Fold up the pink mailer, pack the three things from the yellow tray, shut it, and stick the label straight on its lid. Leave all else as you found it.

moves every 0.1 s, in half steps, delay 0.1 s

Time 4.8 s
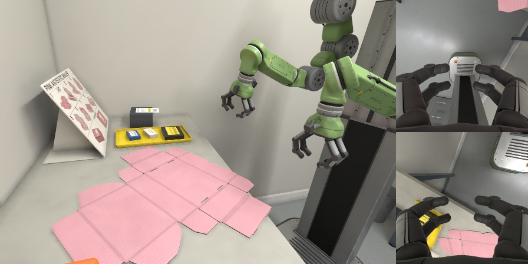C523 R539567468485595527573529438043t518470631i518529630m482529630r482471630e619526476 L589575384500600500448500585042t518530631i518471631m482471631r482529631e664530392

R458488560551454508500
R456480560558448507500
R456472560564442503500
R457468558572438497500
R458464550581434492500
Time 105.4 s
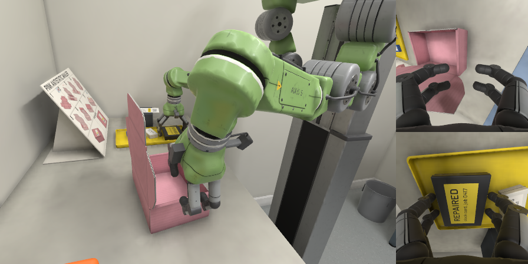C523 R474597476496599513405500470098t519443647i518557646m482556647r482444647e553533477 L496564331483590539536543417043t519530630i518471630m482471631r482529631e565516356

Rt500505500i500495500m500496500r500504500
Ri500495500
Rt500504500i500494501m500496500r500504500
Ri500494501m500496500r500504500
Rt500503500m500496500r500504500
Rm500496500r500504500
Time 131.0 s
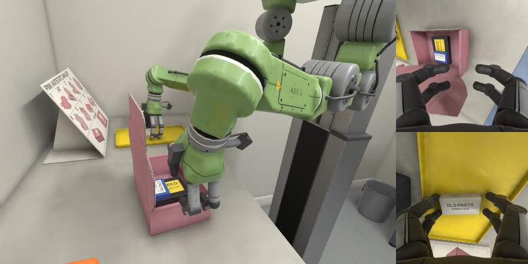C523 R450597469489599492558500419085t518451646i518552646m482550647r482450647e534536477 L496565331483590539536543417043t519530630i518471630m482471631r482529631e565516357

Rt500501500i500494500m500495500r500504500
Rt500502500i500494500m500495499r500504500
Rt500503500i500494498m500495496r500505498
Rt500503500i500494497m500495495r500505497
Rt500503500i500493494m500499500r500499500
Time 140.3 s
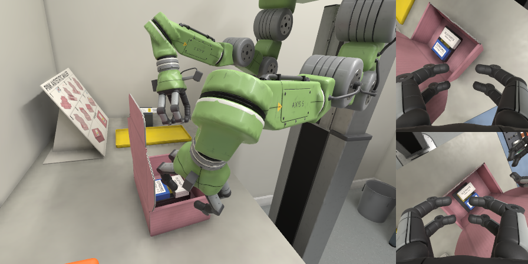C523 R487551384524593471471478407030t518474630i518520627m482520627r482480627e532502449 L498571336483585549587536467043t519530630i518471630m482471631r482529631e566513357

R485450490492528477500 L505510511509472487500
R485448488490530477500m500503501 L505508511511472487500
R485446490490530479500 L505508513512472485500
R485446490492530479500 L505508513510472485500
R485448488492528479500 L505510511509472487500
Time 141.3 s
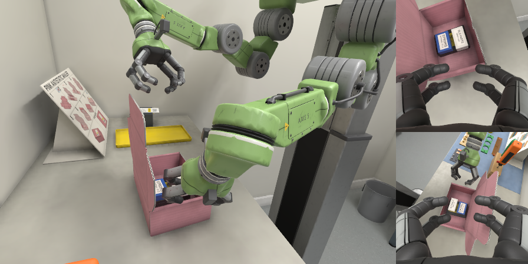C523 R476526373534574442421489439043t518470630i518529630m482529631r482471630e519494448 L499577341478581555597512521043t519530630i518471630m482471631r482529631e569514359

R462492440492528481500 L505510511509474489500
R467494446491526485500 L503506508507476489500
R474494459493520487500 L505504509507482491500
R486498479495512493500 L503502506505490494500
Re489552493 Le505558507
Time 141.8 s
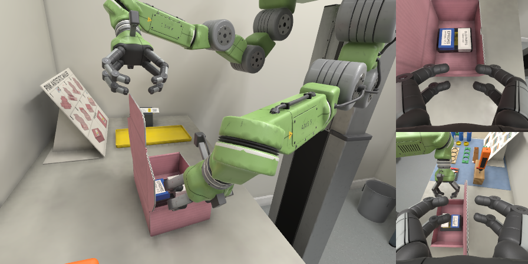C523 R467524359532565431409499458043t518470630i518529630m482529631r482471630e513492443 L500579343475579556591500541043t519530630i518471630m482471631r482529631e571515360

hold
Le505556507
Le505556507
Le505556507
R502498502 Le505556507
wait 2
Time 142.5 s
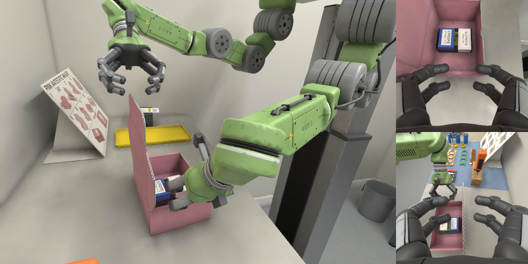C523 R467525359531564430409498459043t518470630i518529630m482529631r482471630e512499443 L500579343475579556591500541043t519530630i518471630m482471631r482529631e571515360

R502514500 L504516502
R500532496 L506532501
R500548496 L506536499
R500552500500500500500 L504530498
R502552502 L504524500
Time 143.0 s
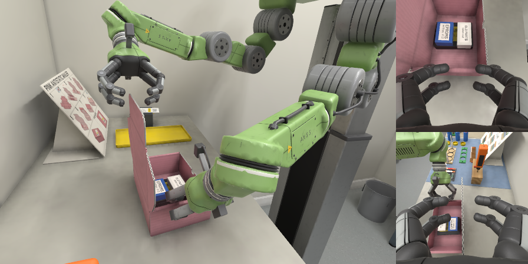C523 R466533357531564430409499458043t518470630i518529630m482529631r482471630e512503442 L501586342475579557591500541043t519530630i518471630m482471631r482529631e571518359

R502544504 L502516502
R502524504 L504514504i500499501
Re498522498 Li500499502e507550509
R500500498 Lt500500502
hold
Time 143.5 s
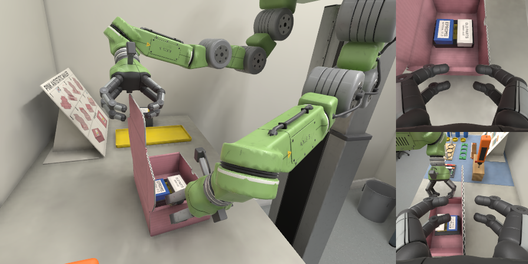C523 R467539358531564430409499459043t518470630i518529630m482529631r482471630e512508442 L500587342474578556591501541043t519530629i518471629m482471631r482529631e571519359

Li500499503
hold
Lt499499502
Li500498503
R498500500 Lt499499503
Li500498504
Lt500499503
hold
Li500497503e509550511
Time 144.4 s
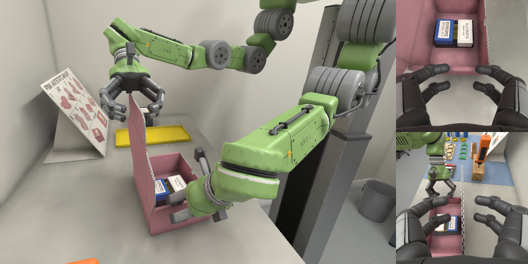C523 R466540358531564430409499459043t518470630i518529630m482529631r482471630e512508442 L501586342474578556591501541042t518530631i518471631m482471631r482529631e571519359

L504516504
hold
Rt500507500i500496500m500495500r500505500
Li500496503
Ri500496500m500495500
Ri500496500m500495500r500505500 Lt500499501i500496502
Ri500496500m500495500r500504500
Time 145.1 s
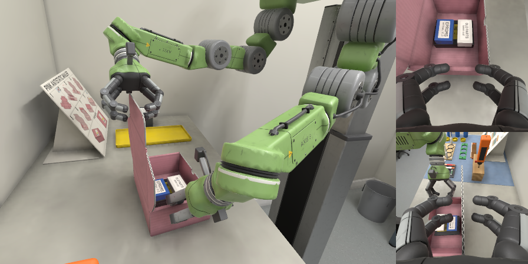C523 R466539358531564430409499459032t518477630i518525630m482524631r482476630e512508442 L501586342474578556591501541042t518529631i518471631m482471631r482529631e571519359

Rt500501500i500496500m500495500r500504500
Rt500502500i500496500m500495500r500504500
Rt500503500i500496500m500495500r500504500 Li500496503
Rt500503500i500496500m500495500r500504500
Rt500503500i500496500m500495500r500504500
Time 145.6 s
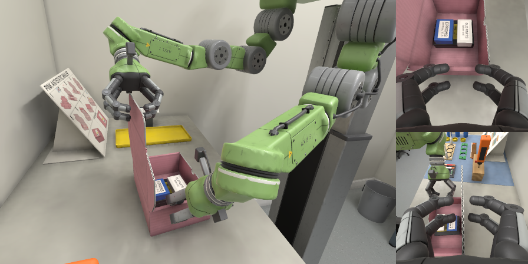C523 R466539358531564430409499459024t518480630i518519630m482517631r482482630e512508442 L501586342474578556591501541042t518529631i518471630m482471631r482529631e571519359

Rt500504500i500496500m500495500r500504500
Ri500496500m500495500r500504500 Lt500500502
Rt500504500i500496501m500495500r500504501 Li500495503
Rt500504500i500496501m500495500r500504501
Rt500504500i500496500m500495500r500505500
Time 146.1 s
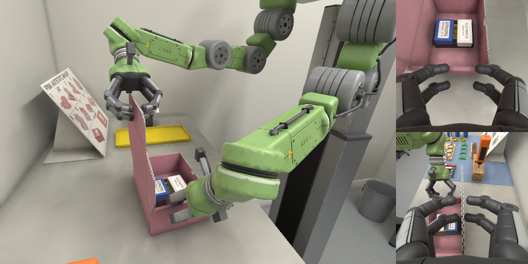C523 R466539358531564430409499459013t518485631i518514631m482510631r482487631e512508442 L501586342474578556591501541042t519529631i518471630m482471631r482529631e571519359

Rt500504500i500495500m500495500r500505500
Rt500504500i500495500m500495500r500505500
Rt500504500i500495500m500499500r500502500
Rt500504500i500495500m500500499r500500499
Rt500504500i500495500r500500499
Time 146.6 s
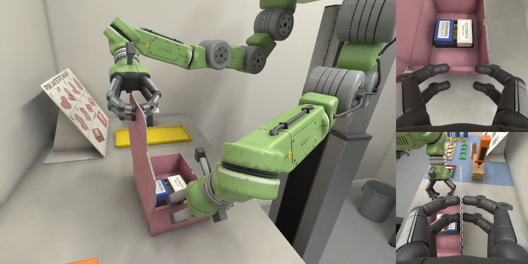C523 R466539358531564430409499459000t518491631i518508631m482507631r482490631e512508442 L501586342474578556591501541042t519529631i518471630m482471631r482529631e571519359

Rt500501499i500497498m500496498r500504498 Lt500501502
Rt500504496i500492494m500489494r500511494
Rt500508494i500487490m500484491r500516491
Rt500509494i500486490m500484490r500516490
hold
Li500494504
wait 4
R502500502497500506500
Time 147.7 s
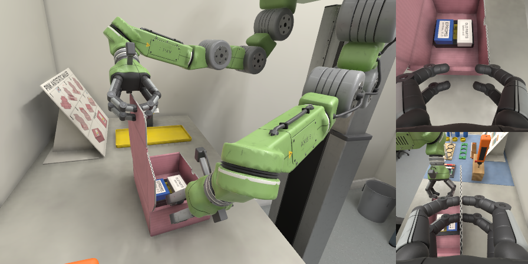C523 R466540358531564430409499459000t518492630i518506630m482506630r482491630e512508442 L501586342474578556591501541042t519529631i518471630m482471631r482529631e571519359

R508500505492500519500
R512502505487500529500
R515502508485500535500
R515504508482500536500 Lt499501502i500493504
R513506507482498536500 Li500493503
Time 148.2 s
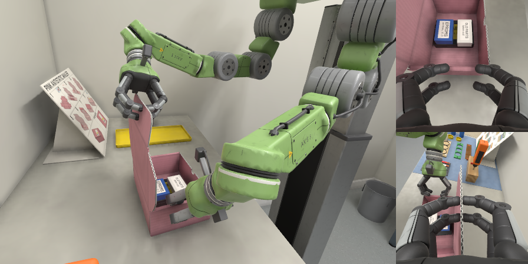C523 R469540359515562423412472461000t518492630i518507630m482505631r482491631e522521448 L501586342474578556591501541042t519529631i518471631m482471631r482529631e571519359

R512506505482498536500
R510508505482498536500
R510510505482498538500 Lt500502502
R510512505484498539500
R508512503484500539500
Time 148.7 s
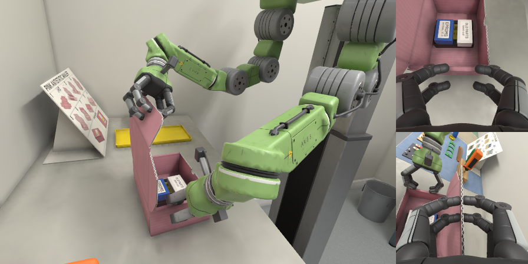C523 R472541360496552414427440467000t518493630i518507630m482505631r482491631e534534454 L501586342474578556591501541042t518529631i518471630m482471631r482529631e570519359

R506514503482500538500
R506516503482498538500
R506516503484498539500 Lt500502502
R506518503484500539500
R504518502482500536500 Li500493504
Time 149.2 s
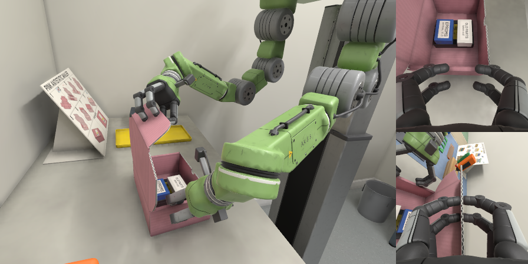C523 R473543361481534408451415478000t518493630i518507630m482505631r482491631e545544461 L501586342474578556591501541042t518529631i518471630m482471631r482529631e570519359

R504518502482498536500
R502518502484498539500
R502520500484500539500
R500520500482500536500 Lt500503502
R500520500482500536500 Li500492503
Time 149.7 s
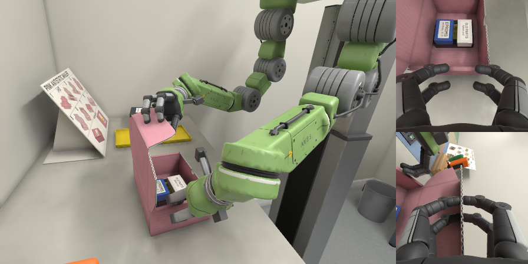C523 R475545362474513404482402492000t518493630i518507630m482505631r482491631e552552465 L501586342474578556591501541042t518529631i518471630m482471631r482529631e570519359

R498520500484500537500
R498520498484500539500
R496520498484498539500
R496520498484498537500 Li500492504
R494520497482500536500
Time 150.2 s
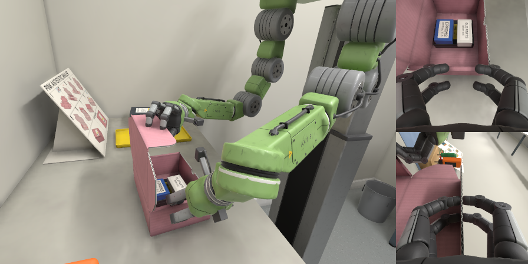C523 R475548362474490404515401507000t518493630i518507630m482505631r482491631e553557466 L501586342474578556591501541042t518529630i518471630m482471631r482529631e570519359

R494518497482500536500
R494518497485500535500
R494514497489500525500
R494508497495500512500
hold
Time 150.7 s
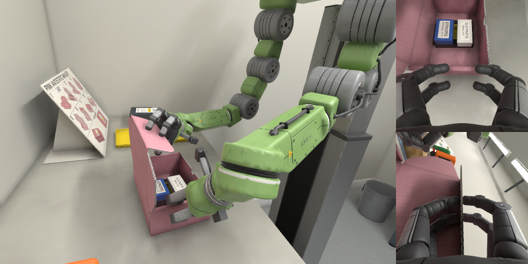C523 R474551361478473406538409517000t518493630i518507630m482505631r482491631e550558464 L501586342474578556591501541042t518529630i518471630m482471631r482529631e571519359

Lt500503503
Ri500485489m500486490
R500502500503500494500t500504497i500492495m500492496r500509495 Lt500504503
R502496500510500483500t500500501i500499500m500499500r500501500
R502492500513500471500t500499500i500501500m500501500r500499500
R502490500515500465500t500498500i500502500m500501500r500498500
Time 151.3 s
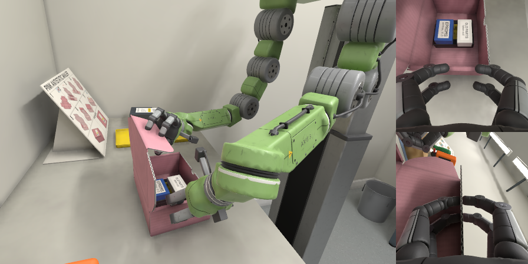C523 R474550361476479405531406514000t518492630i518508631m482506631r482491631e552558465 L501586342474578556591501541042t518529630i518471630m482471631r482529631e570519359

R502488500515500465500t500497499i500502499m500502499r500497499 Li500491504
R502486500515500465500t500497500i500502500m500502500r500497500
R500488498516500463500t500492500i500508499m500511499r500492500
R498488498518500464500t500487501i500515499m500518499r500487500
R498488500518500464500t500483500i500522498m500520499r500483500
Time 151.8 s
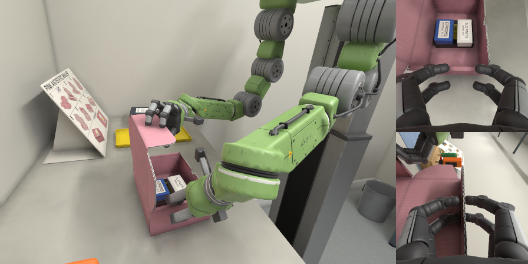C523 R474548361473500404499400500013t518486630i518514631m482513631r482486631e553555466 L501586342474578556591501541042t518529630i518471630m482471631r482529631e570519359

R496486500516500463500t500487500i500521498m500514500
R496486498516500463500i500511499m500507500
R496488498516500463500i500501501
R496488498516500463500i500496501
R494488497515500465500i500495501
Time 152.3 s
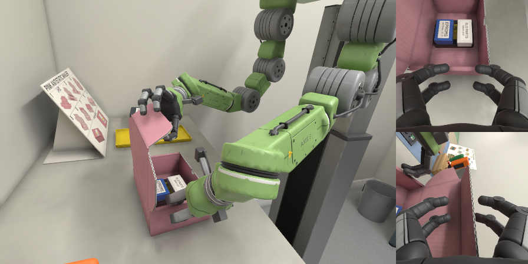C523 R474545361477523405468406486047t518470630i518533630m482530630r482471631e549549463 L501586342474578556591501541042t518529631i518471630m482471631r482529631e570519359

R489490511513500475500 Li500490504
R481494534507500487500
R472500560 Lt500504503
R464500579500500498500
R459500588500500496500
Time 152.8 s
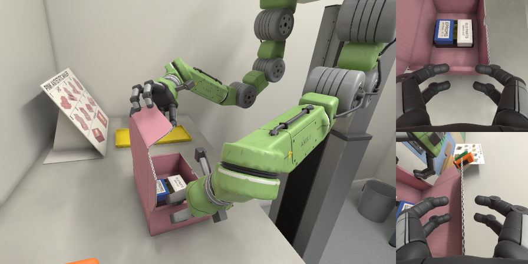C523 R469544370481533407454414479043t518470630i518529630m482530630r482470631e545546465 L501586342474578556591501541043t518529631i518471630m482471631r482529631e570519359

R457500592
R455502586503500494500
R454504576505500488500
R454508562510500481500
R451512547513500475500
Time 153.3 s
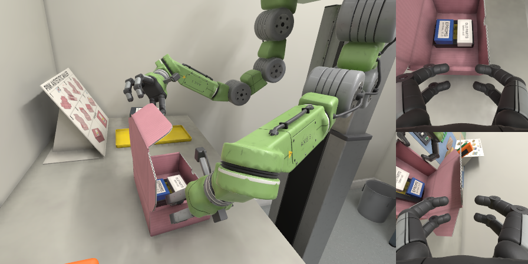C523 R458544392483536408448418477043t518470630i518529630m482530630r482470631e538543470 L501586342474578556591501541043t519529631i518471630m482471631r482529631e570519359

R450514537515500471500
R450518533515500467500
R451520529515500467500
R449522525515500467500
R450530513517500468500
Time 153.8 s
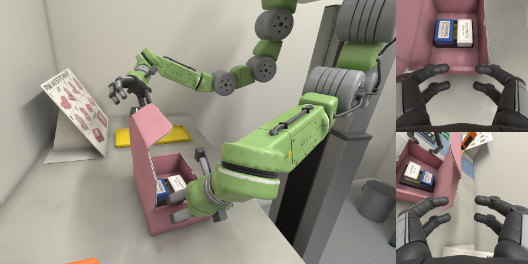C523 R445549402496550414428438468043t518470630i518529630m482530630r482470631e520532470 L501586342474578556591501541043t519529631i518471630m482471631r482529631e570519359

R452540497517500468500
R458546482515500471500 Li500489505
R463546472513502475500
R475534473510502483500
R489516485
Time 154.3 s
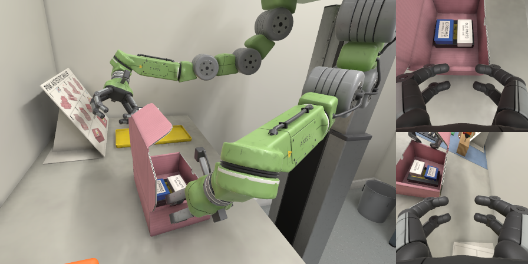C523 R434560400511559420415464461043t518470630i518529630m482530630r482470631e502517464 L500586342474578556591501541043t519530631i518471631m482471631r482529631e571519359

hold
hold
Li500490504
hold
R507502493
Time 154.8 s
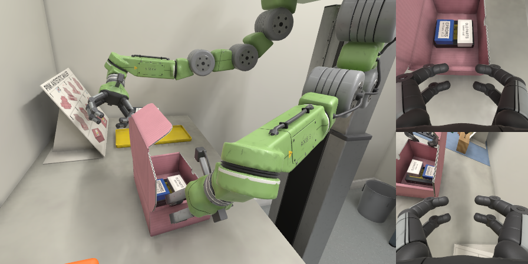C523 R434561399512560421414466461043t518470630i518529630m482530630r482470631e502517464 L500586342474578556591501541044t519530631i518470631m482471631r482529631e571519359

R518502484
R528502481500500498500 Li500491504
R535500487502500496500
R539502496503500494500
R540504500503500492500
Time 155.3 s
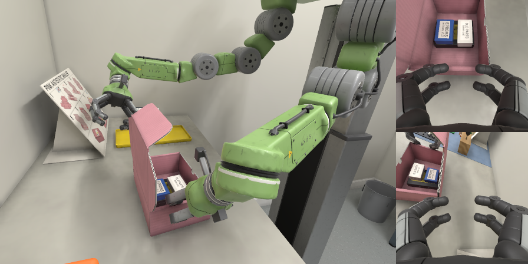C523 R440561396512561422414467461042t518471630i518529630m482530630r482470631e508522463 L500586342474578556591501541044t519530631i518470631m482471631r482529631e571519359

R544508498503500490500
R545508492505500488500t500498502
R544508486505500488500 Li500492503
R542508480505500490500t501498503
R539508474505500490500
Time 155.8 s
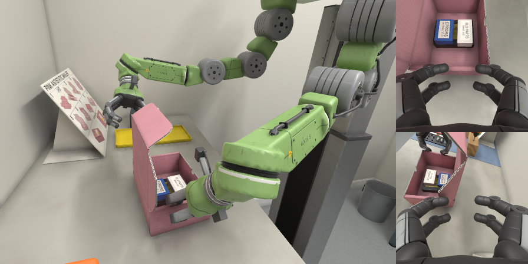C523 R450562396518562424412476460043t518470630i518529630m482530630r482470631e514525463 L500586342474578556591501541044t519530631i518470631m482471631r482529631e571519359

R534506465505500490500 Lt499503502
R526504456
R521502454 Li500493503
R514500463t500501500 Lt500503502
R506500480
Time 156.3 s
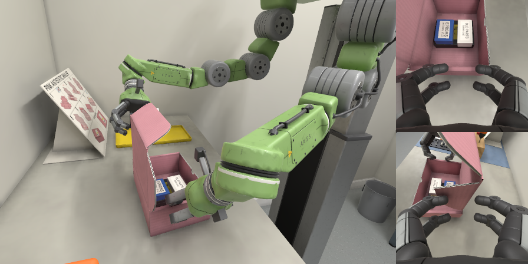C523 R458563387521563426411482459044t519470632i518529630m482530630r482470631e517526459 L500586342474578556591501541045t518530631i518469631m482471631r482529631e571519359

hold
Rt499500499
Li500494503
R499502494500502498500t500505499i500495500m500495500r500505499 Li500494504
R497504488503502494500r500505500
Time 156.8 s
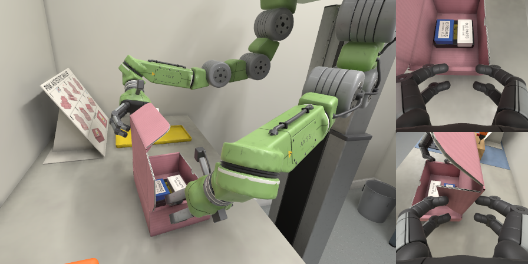C523 R458563385521563426411482459043t518470630i518529630m482530630r482470631e517526459 L500586342474578556591501541045t518530631i518469631m482471631r482529631e571519359

R500504482503500492500r500505500 Li500495504
R502502482t500503500i500502500m500495500r500505500
R506502482m500495500r500505500 Lt500502502
R508500483t500497500r500505500
R508500483t500496501i500501500m500495500r500505500
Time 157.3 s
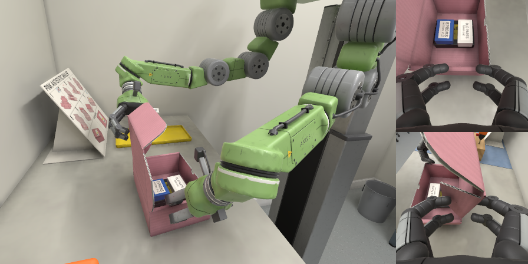C523 R458564382524563426410486459036t519476630i518528630m482522630r482478630e515524456 L500586342474578556591501541045t518530631i518470631m482471631r482529631e571519359

R504500484m500495500r500505500 Li500495503
R501500486r500505500 Lt500501502
R501500488m500501500r500505500 Li500496503
R501500488r500505500
R501500490r500505500
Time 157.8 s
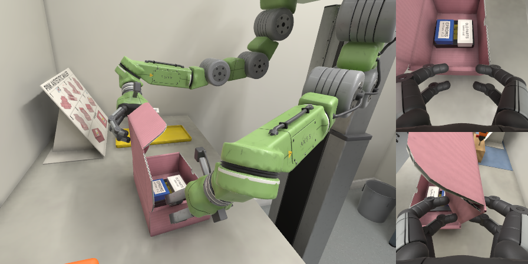C523 R459564378524563426410486459041t519472631i518529630m482518630r482485631e515524455 L500586342474578556591501541044t518530631i518469631m482471631r482529631e571519359

Rr500505500
R501500494t500506499i500496499m500496499r500503499
Rt500507498i500494498m500493497r500504497 Li500497503
R501500494m500493498r500503498
Rt500503499i500496499m500494498r500504498
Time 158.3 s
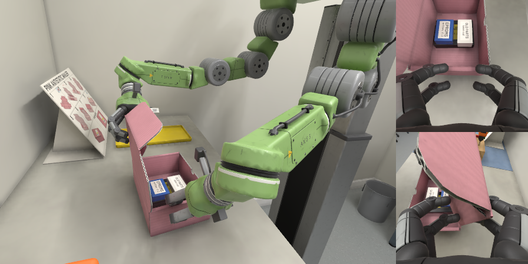C523 R459564377524563426410486459033t519477630i518525629m482518630r482488630e515524454 L500586342474578556591501541044t518530631i518469631m482471631r482529631e571519359

Rt500502500i500497499m500495498r500505498
Rt500502500i500497499m500495498r500505497 Lt500501502
Ri500496499m500494498r500506497 Li500498503
Rt500502499i500496499m500494497r500507496 Lt500500502
Rt500502499i500496499m500494497r500508496
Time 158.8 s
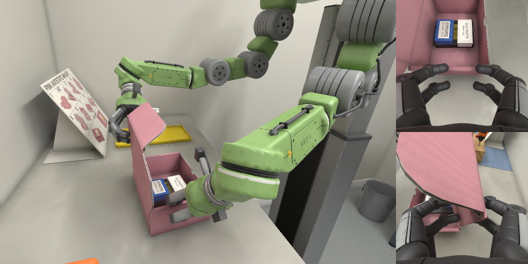C523 R459564377524563426410486459026t519480629i518521628m482515629r482488629e515524454 L500586342474578556591501541044t518530631i518470631m482471631r482529631e571519359

Rt500502499m500494497
Rt500506499i500492498m500489497r500513495
Rt500507498i500491497m500488496r500513494
Rt500507499i500491497m500488496r500513494 Li500499502
Rt500504499m500489495r500513493
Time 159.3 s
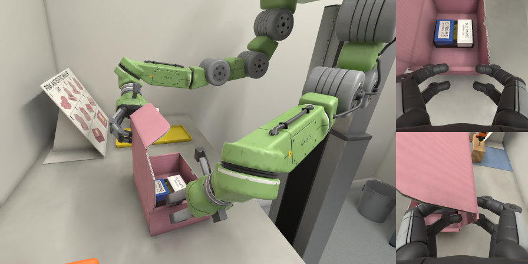C523 R459564377524563426410486459012t519487627i518515627m482510628r482492629e515524454 L500586342474578556591501541044t518530631i518469631m482471631r482529631e571519359

Rt500503499i500494497m500489494r500514492
Ri500494497r500515491
hold
Li500500502
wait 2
R500500498500500502500
hold
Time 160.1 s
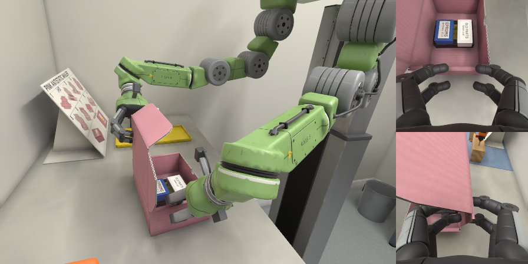C523 R459564377523564427410486459007t519491626i518513627m482509628r482492630e515523454 L500586342474578556591501541044t518530631i518469631m482471631r482529631e571519359

Lt500499501i500501502
hold
hold
hold
hold
hold
hold
Li500502501
hold
hold
hold
R500500500
hold
Lt500498501
Li500503501
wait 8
Lt500499500
Rt500497501i500498498m500493495r500510493 Li500504501
Rt500489504i500506502m500505500r500496499
Rt500482505i500514504m500517502r500482501
